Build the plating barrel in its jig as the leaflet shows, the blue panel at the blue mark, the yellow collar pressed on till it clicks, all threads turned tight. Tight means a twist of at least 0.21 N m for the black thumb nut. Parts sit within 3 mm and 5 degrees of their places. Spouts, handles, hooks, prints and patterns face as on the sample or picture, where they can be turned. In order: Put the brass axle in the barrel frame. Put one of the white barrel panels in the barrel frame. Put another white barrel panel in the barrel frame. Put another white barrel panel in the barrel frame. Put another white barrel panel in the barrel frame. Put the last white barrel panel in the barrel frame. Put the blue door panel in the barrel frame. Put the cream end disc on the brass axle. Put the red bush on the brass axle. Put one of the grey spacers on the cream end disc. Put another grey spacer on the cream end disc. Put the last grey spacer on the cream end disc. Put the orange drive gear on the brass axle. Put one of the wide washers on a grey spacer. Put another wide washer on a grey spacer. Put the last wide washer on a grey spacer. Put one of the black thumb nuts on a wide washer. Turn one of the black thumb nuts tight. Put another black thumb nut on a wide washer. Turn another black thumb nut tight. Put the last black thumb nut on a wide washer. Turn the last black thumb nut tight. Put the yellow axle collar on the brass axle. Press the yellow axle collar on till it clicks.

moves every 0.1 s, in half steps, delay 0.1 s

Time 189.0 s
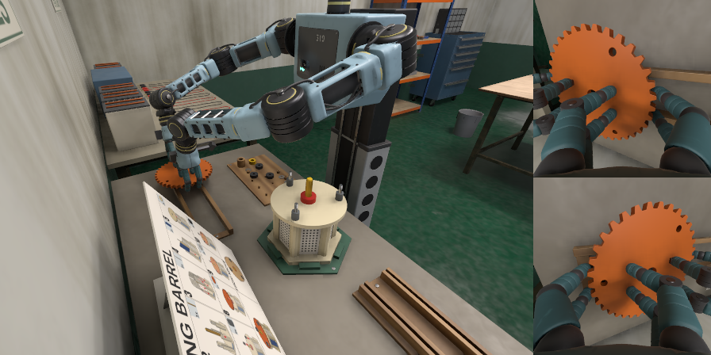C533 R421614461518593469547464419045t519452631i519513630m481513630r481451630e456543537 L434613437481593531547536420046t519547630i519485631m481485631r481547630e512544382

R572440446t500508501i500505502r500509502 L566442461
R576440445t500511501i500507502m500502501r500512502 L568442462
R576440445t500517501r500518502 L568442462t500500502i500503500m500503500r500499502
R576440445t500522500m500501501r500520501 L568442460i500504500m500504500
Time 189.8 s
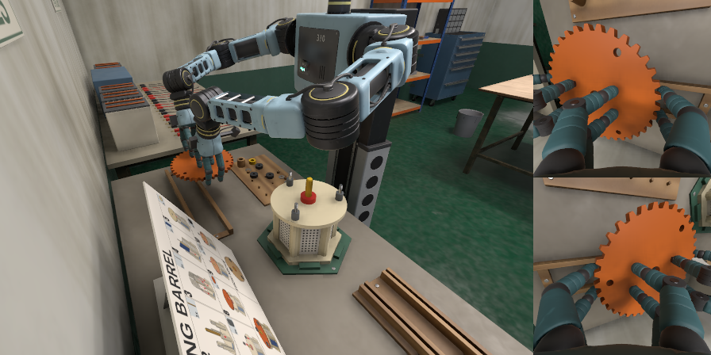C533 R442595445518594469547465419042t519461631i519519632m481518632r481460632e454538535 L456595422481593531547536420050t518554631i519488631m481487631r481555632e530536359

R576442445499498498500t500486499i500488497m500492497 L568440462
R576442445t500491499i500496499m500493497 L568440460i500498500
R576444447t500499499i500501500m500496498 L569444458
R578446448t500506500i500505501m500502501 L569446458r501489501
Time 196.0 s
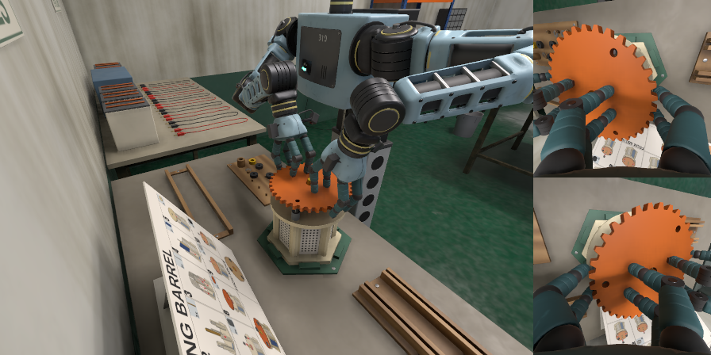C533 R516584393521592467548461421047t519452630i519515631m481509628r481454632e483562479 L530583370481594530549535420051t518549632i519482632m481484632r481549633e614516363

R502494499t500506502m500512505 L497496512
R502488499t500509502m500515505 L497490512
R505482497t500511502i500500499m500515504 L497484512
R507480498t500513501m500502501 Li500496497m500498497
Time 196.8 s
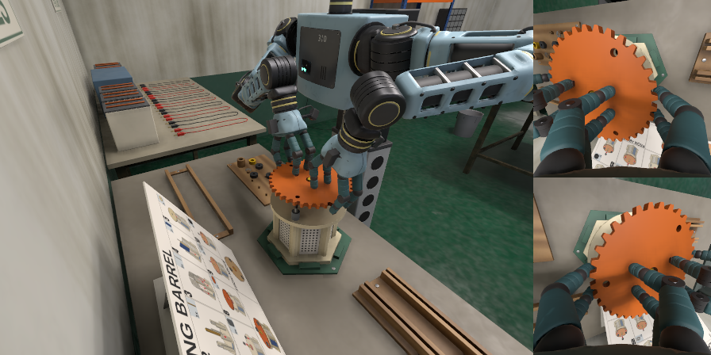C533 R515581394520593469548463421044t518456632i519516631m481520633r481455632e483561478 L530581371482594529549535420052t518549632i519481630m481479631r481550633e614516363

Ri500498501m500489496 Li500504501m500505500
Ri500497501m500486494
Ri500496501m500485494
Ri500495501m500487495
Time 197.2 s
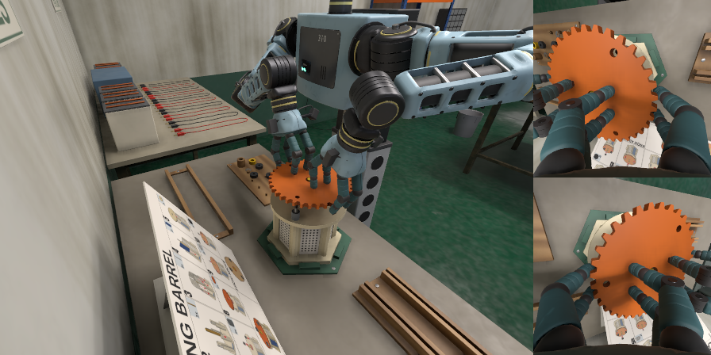C533 R515581394520593468548462421044t518456632i519516632m481511629r481455632e483561478 L530581370482594529549535420050t518549632i519483631m481483631r481550633e614516363

Ri500495500m500493498 Li500503500m500502501
Li500504500
Li500505500
R504502499 L496500514i500506499m500503500
R503508503498500499500 L495504517501500498500i500506498m500504499
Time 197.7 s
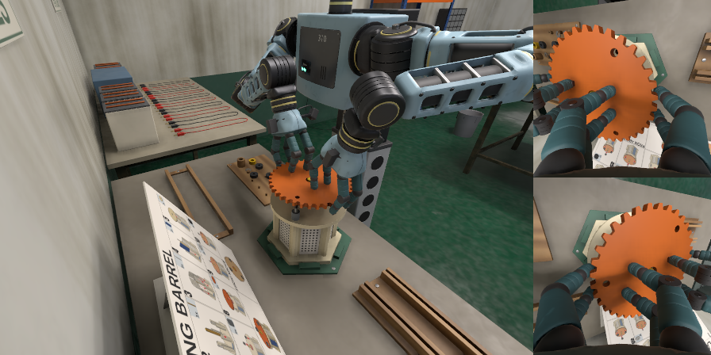C533 R515581394521592468548462421044t518455632i519515633m481507627r481455632e482561479 L529581370481594530549535420049t518550632i519484632m481484632r481550633e614516363

R503512505 L495510517499500498500
R503516503 L496512515
R504518499 L496516514i500498500m500500499
R507518498500500500500 L497516512i500495501
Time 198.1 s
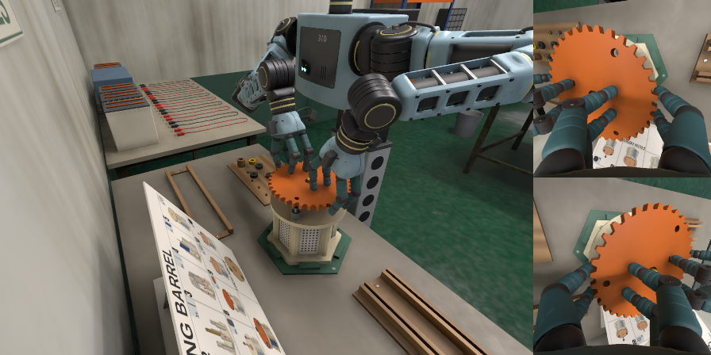C533 R515583395521592467548461422044t518455632i519515633m481507628r481455632e482563480 L529583371482594529550534420047t518550632i519487631m481485631r481550633e614516362

R507516498 L499514512i500493501m500501499
Li500492501
Li500496501
Li500502500
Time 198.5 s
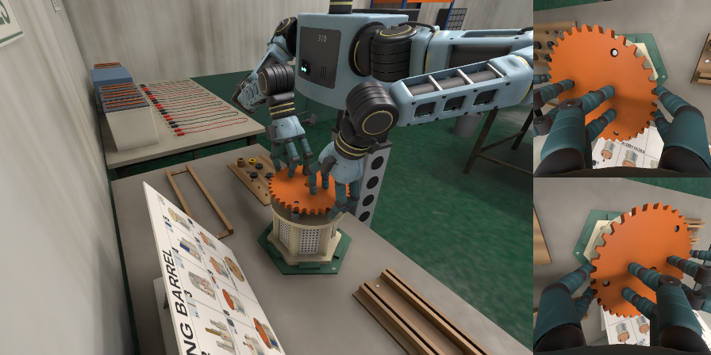C533 R515586395522592467548460422044t518455632i519515633m481506628r481455632e482563481 L529585371483594529550534420054t518550632i519480632m481485631r481550633e613516362

hold
hold
R505508497 L497506510
R505516497 L497512510
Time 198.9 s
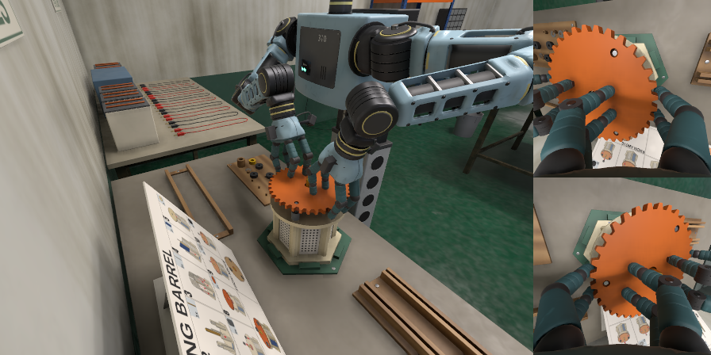C533 R515586395522592467548460422044t518455632i519515633m481506628r481455632e482563481 L529586371483594529550534420051t518550632i519483631m481485631r481550633e613516362

R505520497 L497518510
R505520497 L497516512
L497510512
hold
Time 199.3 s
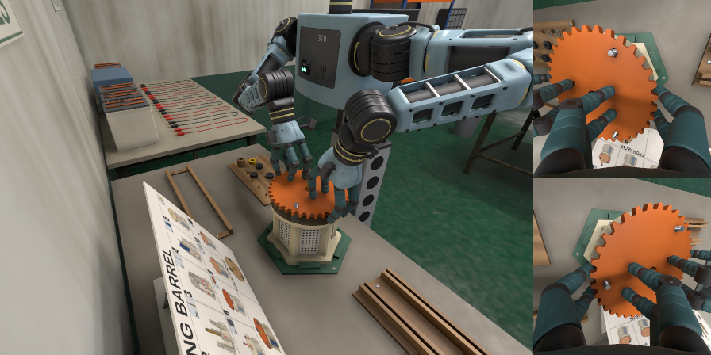C533 R515589395522592467548461422044t518455632i519515633m481506628r481455632e482564482 L529589371482594529550534420050t518550632i519483631m481485631r481550633e612516361

hold
R500502506 L504498501i500503499m500500501
R494502515 L508498492i500505499
R487500526 L515498481i500506499m500501502e508502508
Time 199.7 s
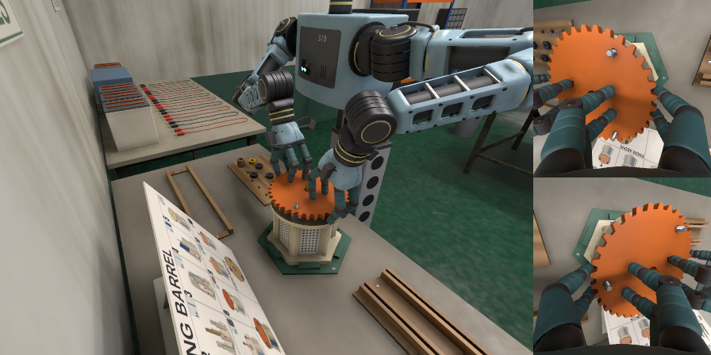C533 R514589395522592467548460422043t518457632i519517633m481508628r481457632e482565483 L530589371482594529550534420046t518546633i519484631m481483632r481547633e613516362

R484496529i500498497m500511504 L518494478t500491501i500506499m500503501e512504511
R485480525t500509499i500499497m500517505 L515478481t500492500i500506498m500507499r501491500
R492462516t500506499i500501497m500519505 L511460490t500494500i500501499m500508497r500494500
R497444510502500501500i500500499m500506502 L505442497i500497500m500502498
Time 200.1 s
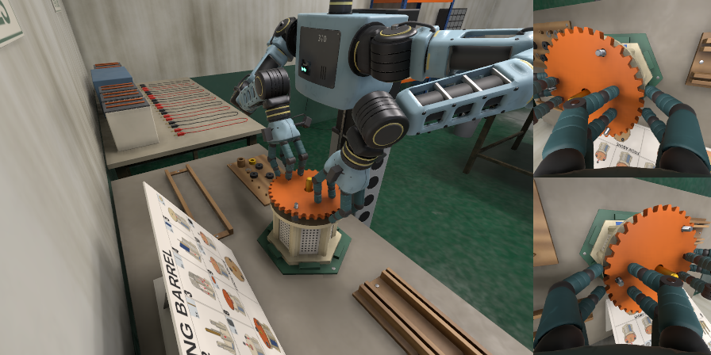C533 R512587399521592466548460422030t518469632i519516631m481521632r481469632e480565485 L532586367482594529550534420031t518536633i519489630m481487632r481535634e615516364

R500436506m500496499 L504436501i500496501m500498499
R501442502i500499501m500492498 L501442502
R501454502i500500501 L501454502i500498501
R501472502 L499472502
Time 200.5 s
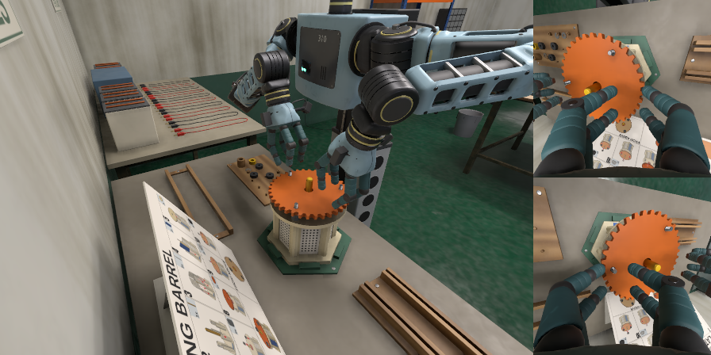C533 R512577399522592467548461421029t518470631i519515631m481517631r481470632e479562482 L532576367482594529550534420032t518534633i519485631m481486631r481534634e617515365

Lm500499500
hold
Rm500499500
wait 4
R498500506 L500498506
hold
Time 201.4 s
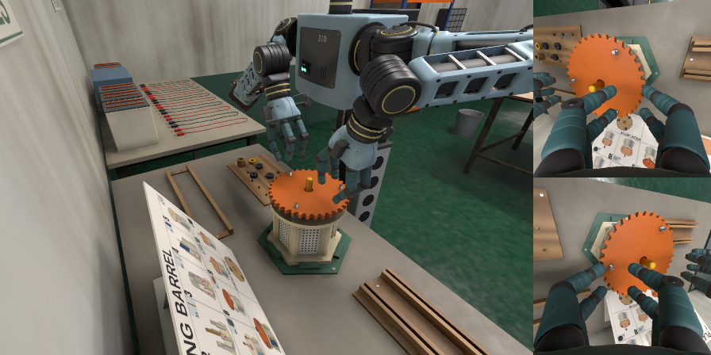C533 R512576399522592467548461421029t518470631i519516631m481515631r481470632e479561482 L532575367482594529550534420033t518534633i519485631m481485631r481534634e617515365

L498498506
R501500504
hold
L501500502
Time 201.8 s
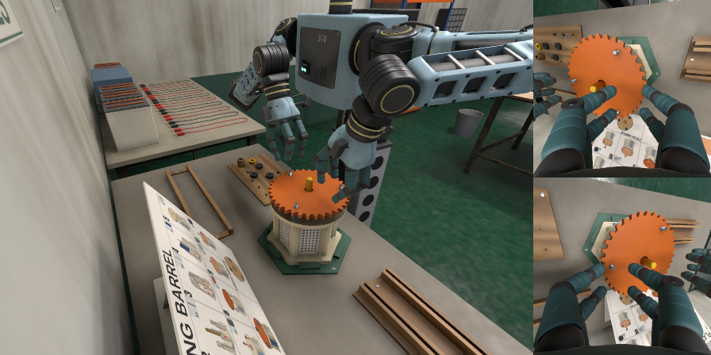C533 R512576400522592467548461422029t518470631i519516631m481515631r481470632e479561482 L532575367482594529550534420033t518534633i519485631m481485631r481534634e616515365

hold
Rt500499500i500501500m500501500r500499500
Rt500492502i500511503m500511503r500492502
Rt500479502i500529504m500529504r500479502
Rt501470500i500543501m500543501r500470500
Rt501472498i500541497m500541497r500471497
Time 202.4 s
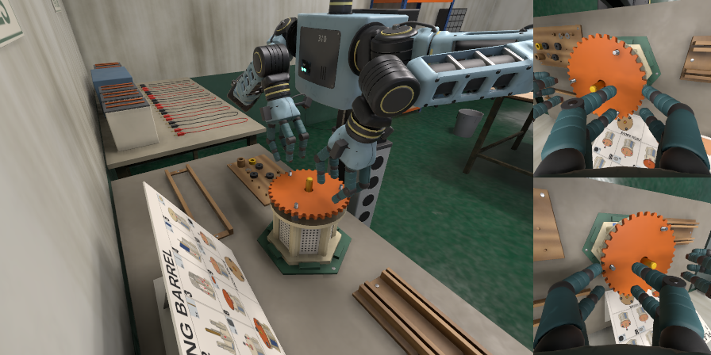C533 R512576400522592467548461421058t518457634i519531635m481531635r481458634e479561482 L532575367482594529550534420033t518534633i519485631m481485631r481534634e616515365

Rr500481497
hold
hold
hold
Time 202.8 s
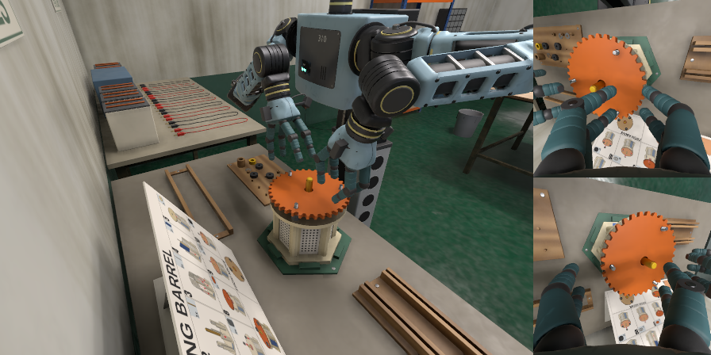C533 R512576400522592467548461421112t519434631i519565631m481565631r481434631e479561482 L532575367482594529550534420033t518534633i519485631m481485631r481534634e616515365

R497484510502484501500t500509500i500491500m500491500r500509500 L497490503493520502500t501500498i500481500m500481500r500500497
R494472521503464503500t500512500i500488500m500488500r500512500 L491484504486544507500t501512498i500469500m500469500r500512497e488512484
R486474546505430505500t500511500i500488500m500488500e461460506 L483484502478570515500t501524498i500460500m500460500r500524498
R476490570506402510500t500511499i500489499m500489499r500510499e436442525 L477490502472588522500t500527500i500462499m500462500r500531499
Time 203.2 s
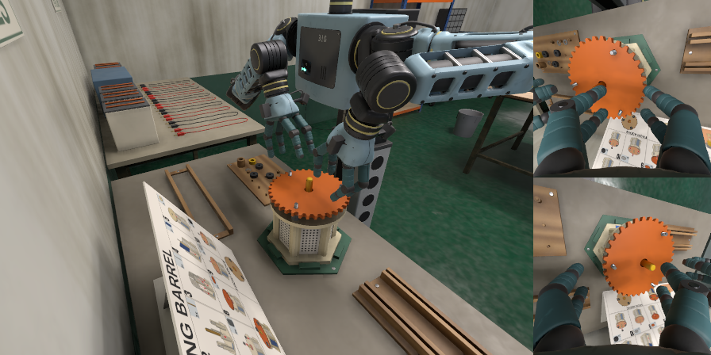C533 R511573403525593473561463430094t519445631i519555631m481555631r481444632e477558482 L531573367485595527532530410069t519545632i519460632m481460632r481543632e615517363

R469512589507382512500t500511500i500489500m500489500r500510500e420428539 L475496502472598528500t500521499
R466526599507374512500t500511495i500489495m500489494r500511498e425426543 L475500502475604531500
R468534599505372514500t500513487i500487488m500488488r500511491e436426539 L475504500481604534500m500495499
R471538596503372513500t500516482i500483482m500483482r500513486e452438535 L476506498486604538500
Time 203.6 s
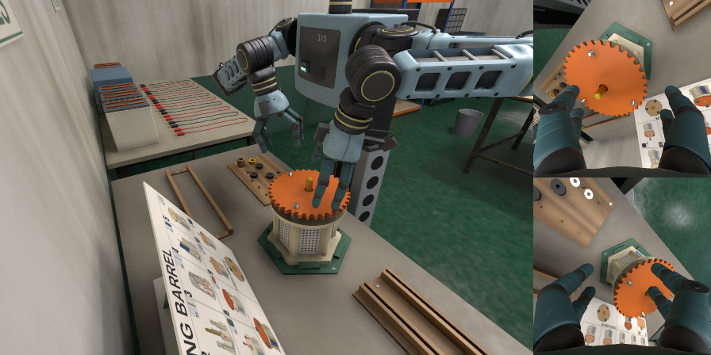C533 R506576418530595495594470485066t519459627i519542627m481542627r481456629e464547489 L526573367482596523473517405112t519565631i519435631m481434631r481566631e612518361

R472540592500372515500t500513485i500486485m500486485r500516483e460442533 L476510498491604541500t500501500
R474540592498370514500t500510489i500489488m500489488r500513486e469456533 L478516498498600541500
R473538590496370514500t500509495i500491493m500491493r500510490e471452534 L484524500500576531500
R475538591495370511500t500509497i500492496m500492496r500508494e473462539 L490530499501550521500
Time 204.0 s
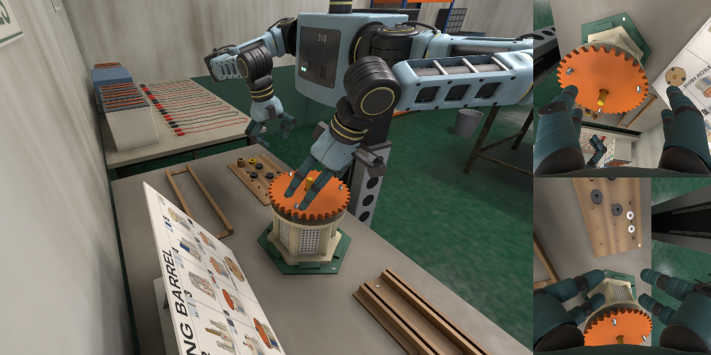C533 R502583433519597512582478553035t519475610i519526611m481526611r481472612e458539495 L522576367477592532424504435112t519566631i519434631m481434631r481566631e610520359

R473538590493370511500t500503499i500492498m500492498r500508497e476472545 L498522501
R475538591490372508500t500504499i500497499m500496499r500508498e477484558 L499512502
R474538592488372505500i500496499m500496499 L501502504499502502500
R474538592489372503500t500504498i500496497m500496497r500504497
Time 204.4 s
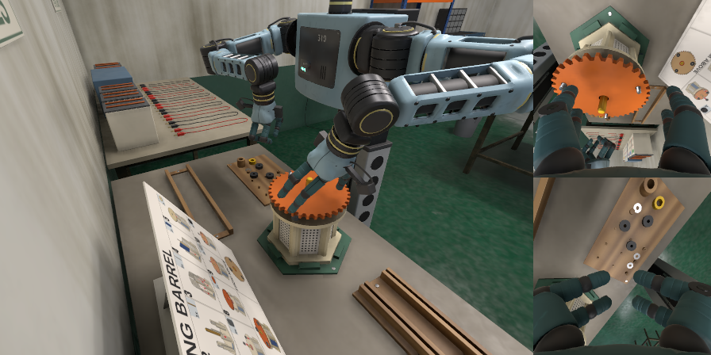C533 R497589447504599514525486596023t519481609i519520609m481520609r481481609e454535505 L522579367476591535418500443112t519566631i519434631m481434631r481566631e610520359

R473538596489370501500t500501500i500499500m500499500r500501500 L501498502
R473540598488370499500i500499500
R472546602489370495500
R470552602491372494500m500500501e510500645
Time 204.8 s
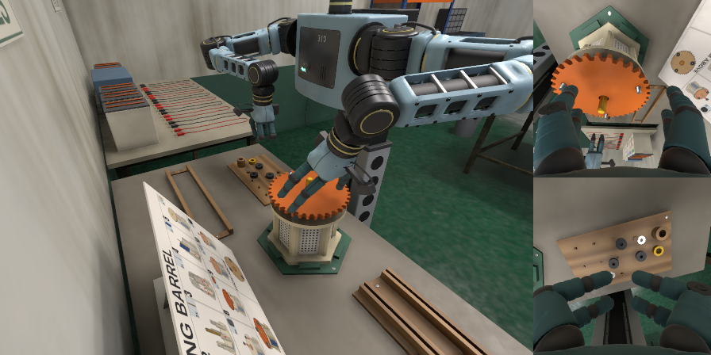C533 R492596463496600506453493588020t519482609i519518609m481518609r481482609e452534523 L522579366476591535418500443112t519566631i519434631m481434631r481566631e610520359

R471564596492380492500e524504638
R477574583494390492500e528502617
R485572556495420495500e522504574
R492560531499452498500e514512535
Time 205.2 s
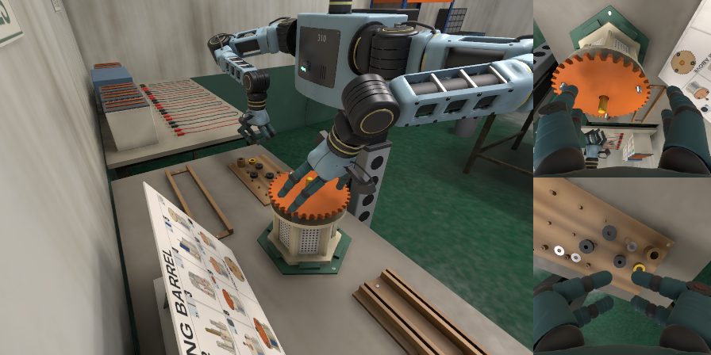C533 R488608477499600500410500544020t519482609i519518609m481518609r481482609e455534543 L522579367476591535418500443112t519566631i519434631m481434631r481566631e610520359

R497538512e506512510
hold
R499506502500498500500
hold
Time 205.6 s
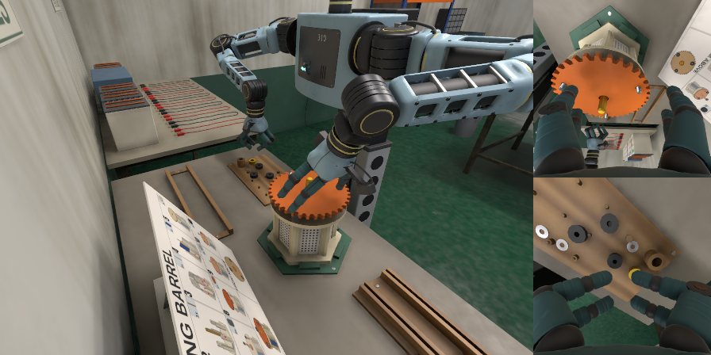C533 R487613478500600500406500535020t519482609i519518609m481518609r481482609e456536545 L522579366476591535418500443112t519566631i519434631m481434631r481566631e610520359

hold
hold
B499504502
B495514506
B489528512
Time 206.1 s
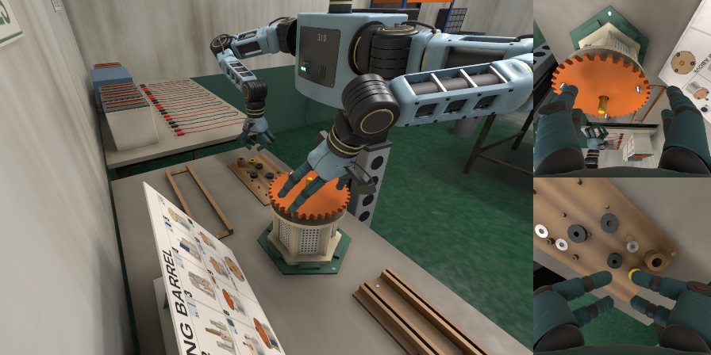C533 R487613478500600500406500535020t519482609i519518609m481518609r481482609e457536542 L522579366476591535418500443112t519566631i519434631m481434631r481566631e612520358

B484541517
B481549521
B480552523
B481549521
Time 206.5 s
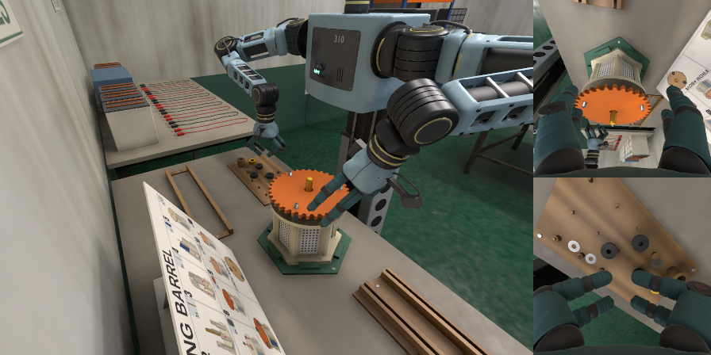C533 R501612461500600500405500530020t519482609i519518609m481518609r481482609e468536522 L542579351474591533421500439112t519566631i519434631m481434631r481566631e634520347

B484540517
B489527512
B495513506
hold
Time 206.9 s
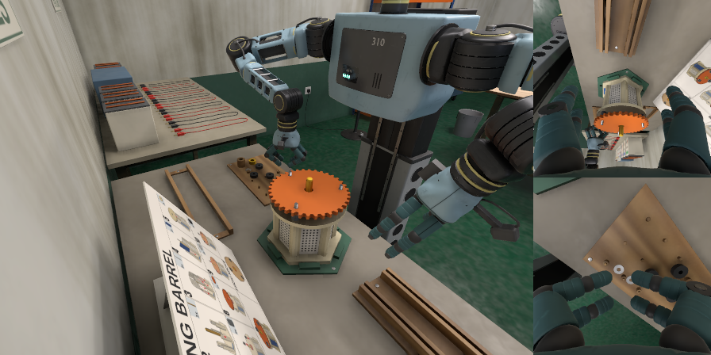C533 R514612446500600500403500525020t519482609i519518609m481518609r481482609e477535510 L560579339472590532424500435112t519566631i519434631m481434631r481566631e648520340

hold
hold
hold
hold
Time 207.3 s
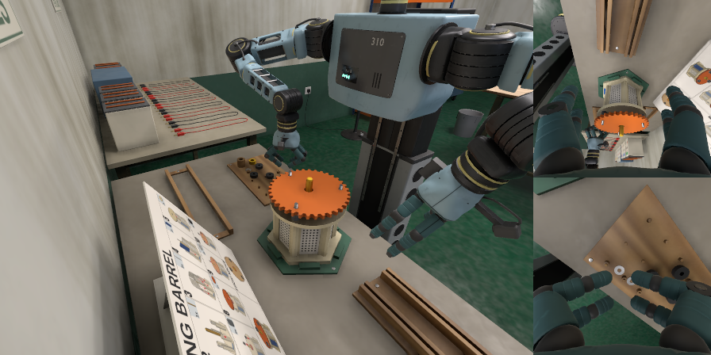C533 R513613447500600500403500526020t519482609i519518609m481518609r481482609e476536510 L558579340473591532424500435112t519566631i519434631m481434631r481566631e647520341

hold
hold
hold
R501516502
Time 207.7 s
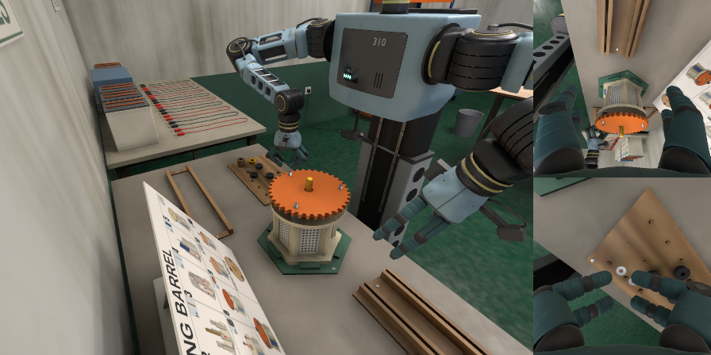C533 R514613447500600500403500525020t519482609i519518609m481518609r481482609e476536510 L559579339473591532424500435112t519566631i519434631m481434631r481566631e648520341

R504532501
R506558500
R504576499
R504582501
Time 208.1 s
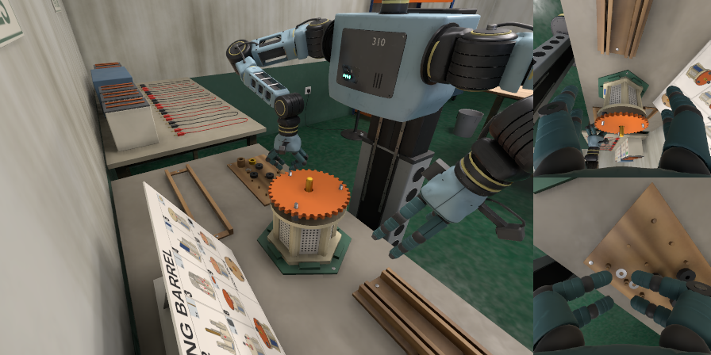C533 R514621447500600500403500525020t519482609i519518609m481518609r481482609e477540508 L559579339473591532424500435112t519566631i519434631m481434631r481566631e648520341

R504576501
R503560503
R501546502
R501528502
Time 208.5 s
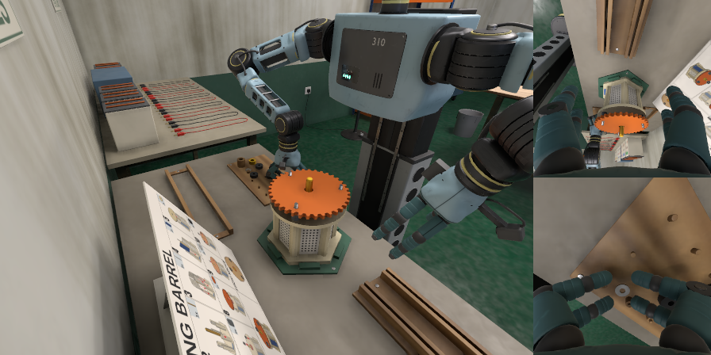C533 R514632447500600500403500525020t519482609i519518609m481518609r481482609e478545506 L559579339473591532424500435112t519566631i519434631m481434631r481566631e648520341

hold
hold
hold
Rt500504501i500495501m500496501r500504501
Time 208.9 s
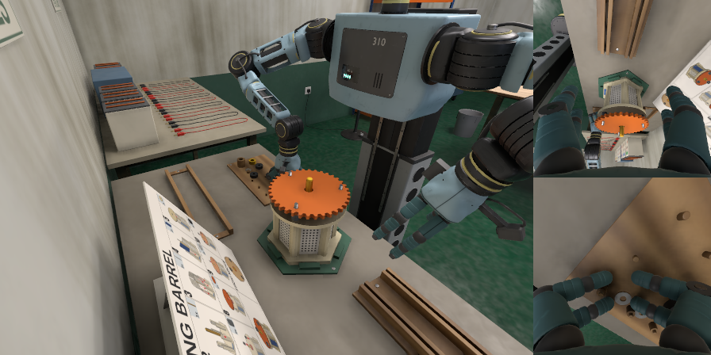C533 R514633447500600500403500525019t519482609i519518609m481518608r481482608e478546506 L559579339473591532424500435112t519566631i519434631m481434631r481566631e647520341

hold
Rt500505501m500496501r500504501
Rt500505500i500495500m500496500r500504500
Rt500505500i500495500m500496500r500504500
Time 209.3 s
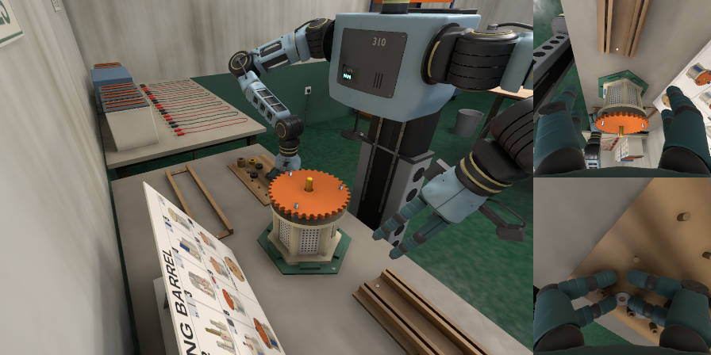C533 R515633446500600500403500525009t519488609i519512609m481514609r481486609e478546506 L559579339473591532424500435112t519566631i519434631m481434631r481566631e647520340

Rt500505500i500495500m500495500r500504500
Rt500505500i500495500m500500501r500500501
Rt500505500i500495500
Rt500500499i500499499m500499499r500501499
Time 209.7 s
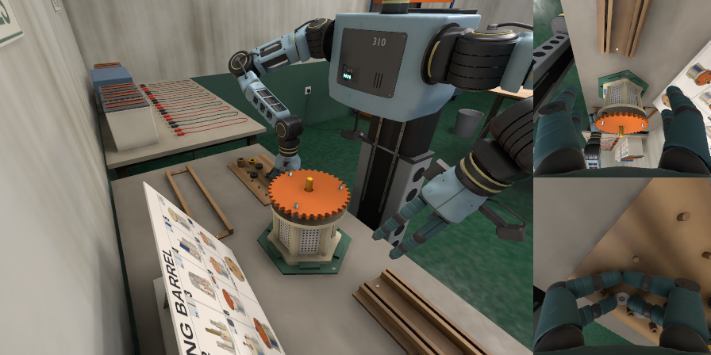C533 R514633446500600500403500525000t519493609i519507609m481514608r481486608e478546505 L559579339473591532424500435112t519566631i519434631m481434631r481566631e647520341

Rt500500498i500498497m500496498r500504498
Rt500500498
Rt500502499i500497498m500495498r500505498
hold
Ri500498499
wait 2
R499484504
R499460504t500499500i500499500m500497500r500503500
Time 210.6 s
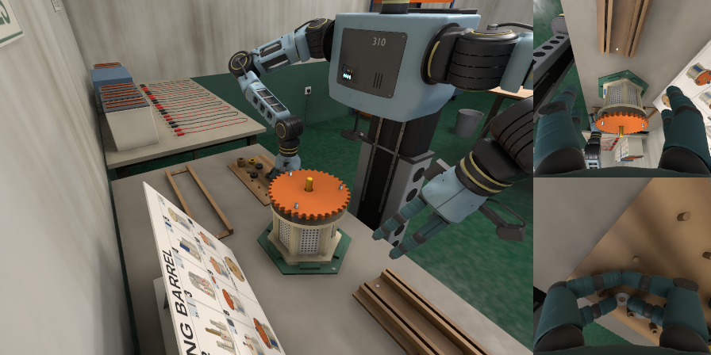C533 R514633447500600500403500525000t519493608i519506608m481513608r481486608e478546506 L559579339473591532424500435112t519566631i519434631m481434631r481566631e647520341

R499426502t500499500m500497499r500503499
R501400502t500501500
R501380502t500501500e487442517
R502372499t500502499i500498498m500496498r500504498e487438511
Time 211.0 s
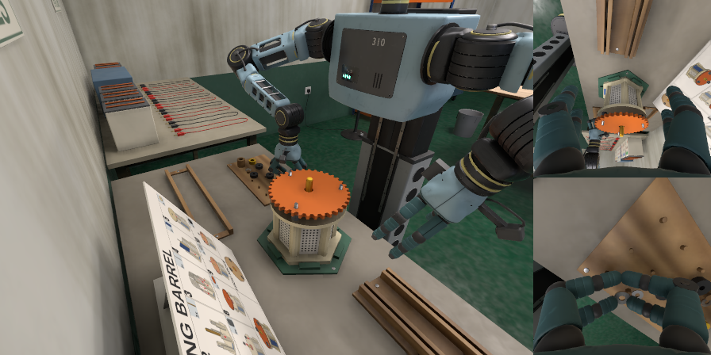C533 R514618447500600499403500526000t519493609i519506608m481513609r481487609e477539509 L559579339473591532424500435112t519566631i519434631m481434631r481566631e648520341

R509374480500508500500t500501499i500499499m500497498r500503498e486448482
R520386454500518500500e483462444
R530408423502528499500m500497499r500503499e483478398
R538428400502534499500e488488369
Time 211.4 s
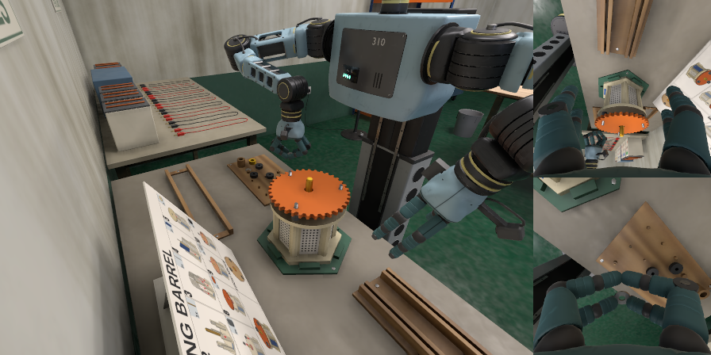C533 R516599440500600499406500533000t519493608i519506608m481513609r481487609e474532503 L559579339473591532424500435112t519566631i519434631m481434631r481566631e647520341

R544444385501538498500e497492359
R548454380500540500500e510498358
R548458378498542499500e523498363
R548460378498542499500
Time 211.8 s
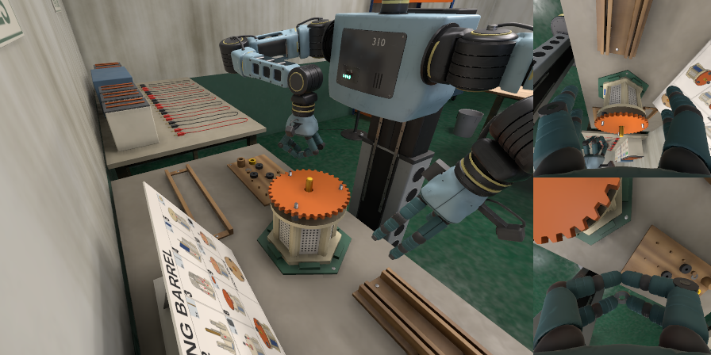C533 R523591421500600501415499553000t519493608i519506608m481513610r481487609e475531479 L559579339473591532424500435112t519566631i519434631m481434631r481566631e648520341

R546460378498544499500
R546460378498544499500
R546462378498542499500
R546468380496540501500
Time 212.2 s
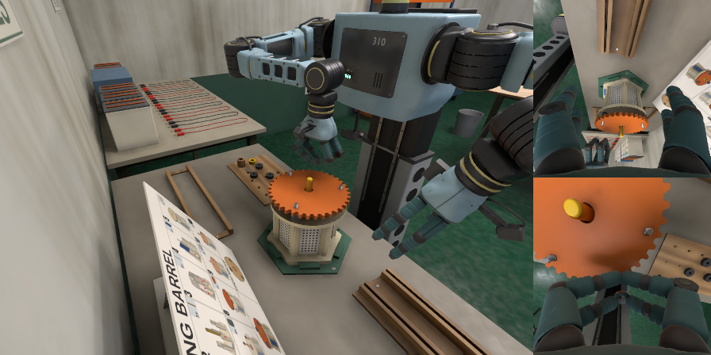C533 R531585400500600501431499572000t519493608i519506608m481513610r481487609e482530458 L559579339473591532424500435112t519566631i519434631m481434631r481566631e648519341

R544486385496538501500
R539506398496536501500
R526526430496526499500
R514536462
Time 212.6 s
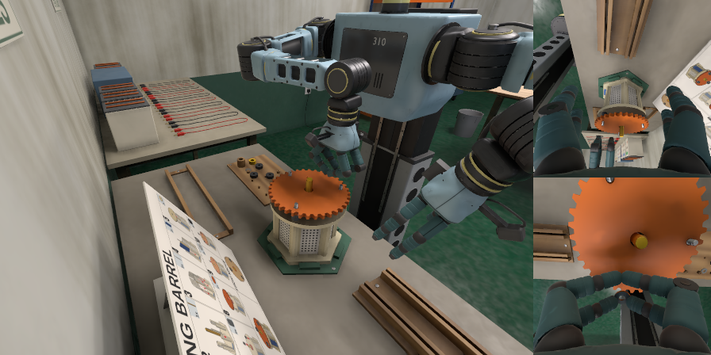C533 R537584382500600501447499585000t519493608i519506608m481513610r481487609e493529444 L559579339473591532424500435112t519566631i519434631m481434631r481566631e647519341

R503530488498506499500
hold
hold
hold
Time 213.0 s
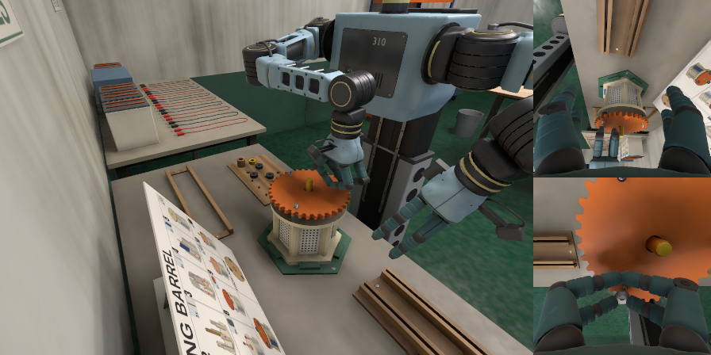C533 R538588380501600500449500586000t519493608i519506608m481513610r481487609e494531443 L559579339473591532424500435112t519566631i519434631m481434631r481566631e648519341

hold
hold
hold
R498504506 Le500512500
R498508508502500499500
